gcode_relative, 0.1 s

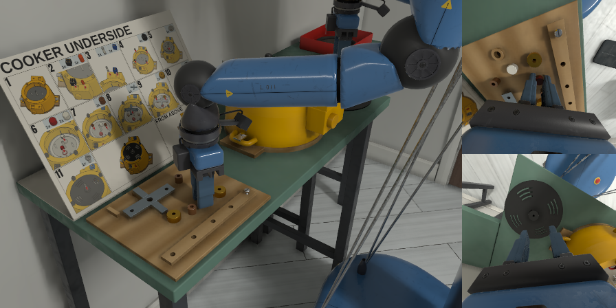R 327 -276 106, 0 1 -100, -40 92 1, 42. L 421 294 17, 0 0 -100, -76 65 0, 16. Base. Camera 88 840 520, 38 -75 -54, -89 -45 0

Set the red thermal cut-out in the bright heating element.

T1 G91 G1 X-1.6 Y-2.6 Z-8.3 A-0.1 B0.1 C-0.5 S41.7
T2 G91 G1 X0.0 Y0.0 Z0.0 A0.0 B0.0 C0.0 S0.0
